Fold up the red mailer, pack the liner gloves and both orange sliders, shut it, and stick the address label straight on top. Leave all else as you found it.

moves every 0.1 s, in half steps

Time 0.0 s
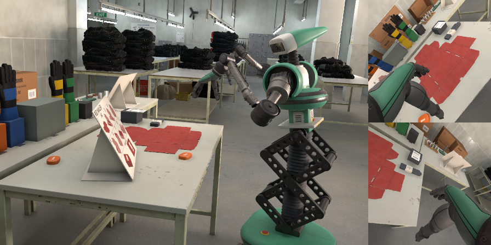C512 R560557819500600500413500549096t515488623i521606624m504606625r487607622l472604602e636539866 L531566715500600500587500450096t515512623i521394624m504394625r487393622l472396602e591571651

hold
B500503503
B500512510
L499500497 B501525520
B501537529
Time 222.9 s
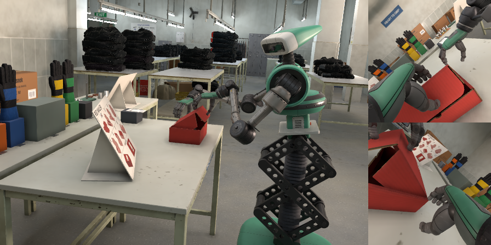C512 R503611794481595475441469425060t515509624i521585625m504584625r488585622l472587609e605586814 L529591759468594512588534467060t515491625i521416625m504416626r487416622l472413609e573599673

R493542453504498500500 Lt499499500
R500546452502494501500
R502536461i501498500
R502520477i502498501
Lt501497500
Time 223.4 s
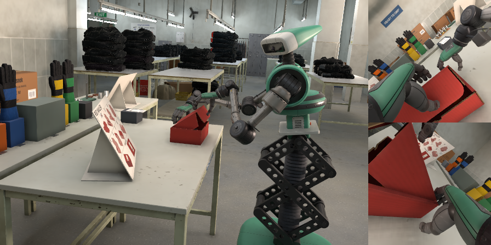C512 R502619785481595475443469424061t515509624i520585625m504584625r488585622l472587609e604589809 L529591759468594512588534467062t514492625i521416625m504416626r487416622l472413609e573599673

Ri502498501 Lt502497500
hold
Lt502497499
Ri502497500
L490502502498498499500t503497500
L480506506498494495500t503497500
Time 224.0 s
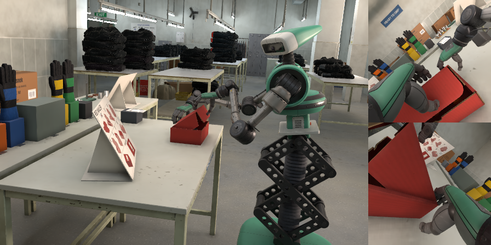C512 R502619785481595475443469424060t515509624i521584626m504584625r488585622l472587609e604589809 L528591759469594512588534468061t514491624i521416625m504416626r487416622l472413609e573599673

L474508508499492493500
L475510506498492495500t503496500
L478514505499494497500
L482522505t503495501
L490524502
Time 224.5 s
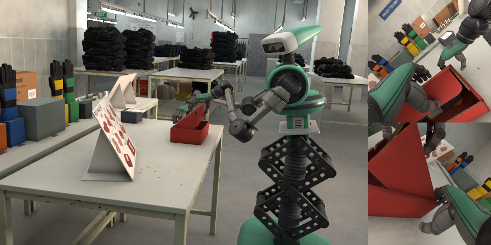C512 R502619785481595475442469424060t515509624i521584625m504584625r488585622l472587609e604589809 L523594761472596509592529472061t516492624i521416625m504416626r487416622l472413609e572598677

L501526498
Ri501498500 L506524496t500495500
L510524498501500503500
L512526497500500504500t499495500
L512526497500500504500i501503500m500502500e508508482
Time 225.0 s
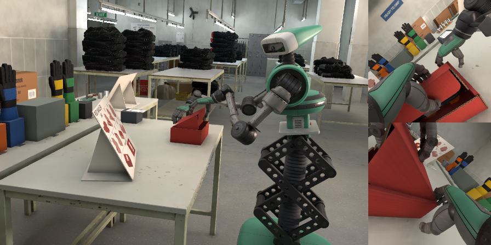C512 R502619785481595475442469424060t515509624i521584625m504584625r488585622l472587609e604589809 L524599760470595510591532472063t517492625i521414625m504413625r487416622l472413609e575600674

L508522497497500492500e500502496
Ri501499500 L505520498493500477500t498494500m501504500
L503516499490500469500i500504501
L502516501490500469500m500505500e483484523
L504516500491500467500t499492499e474476514
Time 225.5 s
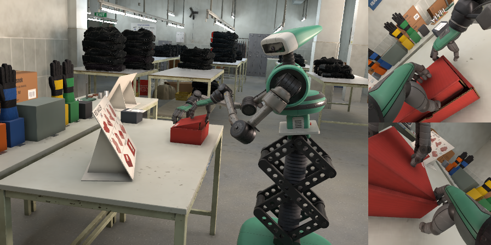C512 R502619785481595475442469424060t515509624i521584625m504584625r488585622l472587609e604590809 L526602760483598505594518472064t516493625i521415626m504413625r487416622l472413609e573599677

L505518498489500466500m500506500e471472511
L507520499489500466500t499488499e473472512
L507520499489500466500i500506500m501509500e473474510
R503502497 L505512498494502475500i500505499e481480507
L505504498497502488500t500503500m500499500
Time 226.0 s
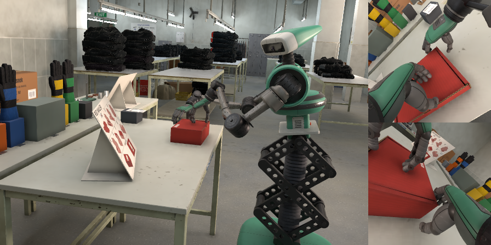C512 R502620785482595475443469424060t515509624i522583625m504584625r488585622l472587609e604590809 L528606759508600498595491472053t514485624i521415626m504419625r487416622l472413609e566592679

L505506498t501506501m500496500
Ri500501500
hold
R498498504t500504500i499496500m500497500r500497500l500497500 L501500498t500496500i500506500m500503500r500503500l500503500
R493486519500498500500t500510500i499490500m500491500r500491500l500492500 L501474498t500489500i500510500m500509500r500509500l500508500e478476499
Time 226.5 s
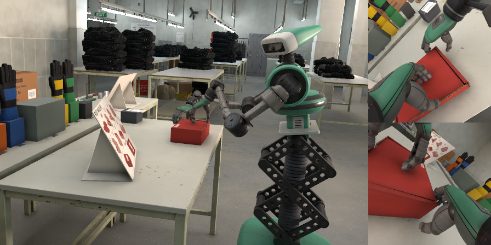C512 R502619785482595475443469424059t515509624i522583625m504584625r488584622l472586609e604590809 L529606759511599497595488471057t515489625i521418625m504417625r487416622l472414610e566592679

R486474535t500512500i499489500m500488500r500488500l500489500 L497452497500502500500t500488500i500512500m500512500r500512500l500511500e461456489
R482468544500498500500t500506500i500498500m500499500r500494500l500494500 L486458483503514503500t500489500i500512500m500512500r500512500l500510500e464460464
R486468544500500500500t501519496i500491498m500496499r500495500l500495500 L476482467505528504500t500490500i500510500m500511500r500512500l500510500e480482442
R499458539499514502500t500501500i500498500m500497500 L470494460505534504500t500497499i500501500m500501500r500506500
R513450534498528504500t501507499i500494500m500496500 L470494460506534505500t501483495i500508498m500504498r500505500l500507500
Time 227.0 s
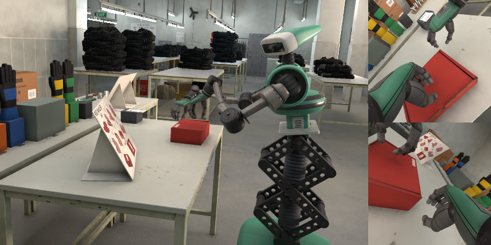C512 R499611796481595475441469425029t515528623i521570624m504574625r488573622l473575610e601584813 L524599754508600497589491455025t515474624i521434625m504433625r487433622l472429610e559585669

R521448532498532504500t502517495i500488498m501492499 L469494462506534505500t500498500i500502500m500503500l500502500
R521446532497532503500t500500501i500499500m501500500 L469496462506536505500t500493499i500504500m500503500l500503500
R521446532497534503500t499493502i500504501m500500501 L467496461506534505500t502484495i500509498m500506499
R519448531498534504500 L468496459506534505500t500501500i500499500m499500500
R519448531498534504500 L470496460506534505500t501491497i500505498m500503499
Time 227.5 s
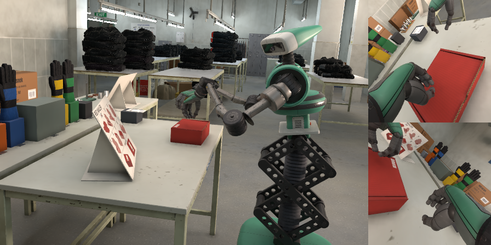C512 R504597805471594481422465448031t515525624i521570626m504572625r488572622l473575610e613588820 L516597743503600501570499429003t517458620i521442623m504438624r487435622l472433610e561584654

R521448532497532503500t500497500 L469496462506534505500t498513504i500494502m500498501
R521448532497532503500 L469496462506534505500t499509503m500499501
R518452528497530503500 L469496462504534506500
R510472516499518502500 L468496459504534506500
R503492503500506500500 L468496459506534505500
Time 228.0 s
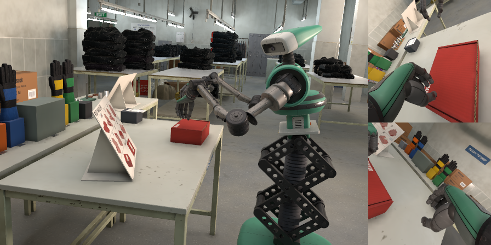C512 R508585812464593488412462470035t515522624i521571626m504572626r488572622l473575610e619589824 L508597734499600505547505412019t515470624i521436625m504436625r487435622l472433610e562582646

R500500500 L467496461506534505500
L472496465506530505500
L483496479503518503500
hold
hold
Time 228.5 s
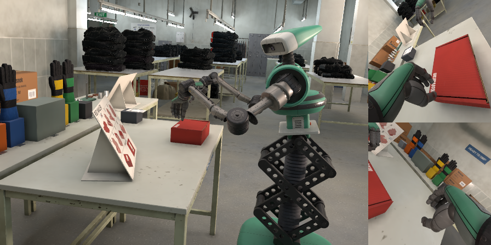C512 R508585812464593488412462471035t515522624i521571626m504572626r488572622l473575610e619589824 L501596726497599510525510404020t515471624i521436625m504436625r487435622l472433610e561580644

L502500501500500500500
B500499501
B501493507
B502481517
B503468529
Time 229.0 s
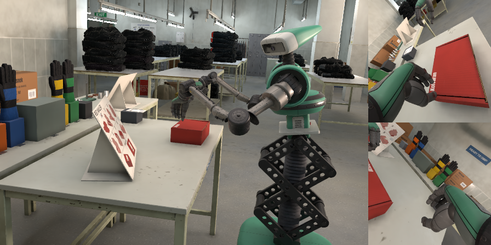C512 R506585811465593488413463468035t515522624i521571626m504572626r488572622l473575610e617589826 L502596725497599511527511404020t515471624i521436625m504436625r487435622l472433610e564580645

B504457540
B506449548
B507443553
B507440556
B508440557
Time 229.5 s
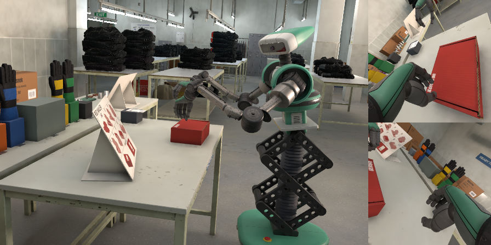C512 R495585813468593481420463454035t515522624i521571626m504572626r488572622l473575610e602589847 L506596728495599510544511411020t515471624i521436625m504436625r487435622l472433610e581580659

B508442555
B506447550
B505455543
B504465534
B502477522
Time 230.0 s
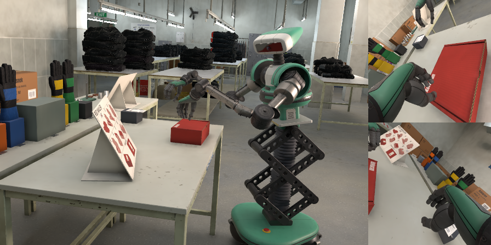C512 R485585813471593476428462441035t515522624i521571626m504572626r488572622l473575610e583589863 L509596730494599508558510419020t515471624i521436625m504436625r487435622l472433610e595580675

B501489510
hold
hold
hold
hold
